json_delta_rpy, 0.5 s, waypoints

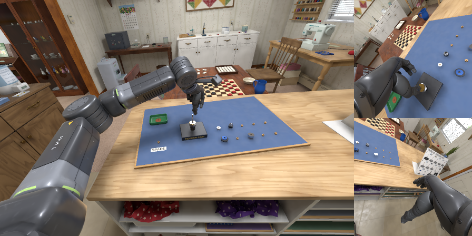R 428 -264 300, 0 0 -100, 100 0 0, 96, tips 15 -12 123, 21 106 124, 4 106 125, -13 107 122, -28 104 102. L 635 269 152, 0 0 -100, -99 -13 0, 39, tips 15 -20 124, 24 -74 125, 6 -73 125, -10 -41 66, -21 -39 60. Base. Head 31 29. Camera 159 53 493, 66 46 -59, 52 -85 -8

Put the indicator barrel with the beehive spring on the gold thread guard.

{"right": {"position": {"x": 0.6, "y": 0.1, "z": -0.1}, "rotation": {"roll": 0.0, "pitch": -0.1, "yaw": 0.0}}, "left": {"position": {"x": 64.4, "y": -85.2, "z": -44.7}, "rotation": {"roll": 0.2, "pitch": 0.1, "yaw": -0.7}, "grip": 0.34, "thumb": {"thumb_x": 0.1, "thumb_y": -3.8, "thumb_z": 0.6}, "index": {"index_x": -0.8, "index_y": 1.7, "index_z": 0.5}, "middle": {"middle_x": 0.0, "middle_y": 2.4, "middle_z": -0.2}, "ring": {"ring_x": 0.0, "ring_y": 0.7, "ring_z": 0.3}, "little": {"little_x": -0.1, "little_y": -0.2, "little_z": -1.3}}, "base": {"forward": -0.1, "left": 0.4, "turn_left": 0.0}, "head": {"pan": -0.6, "tilt": -0.2}}
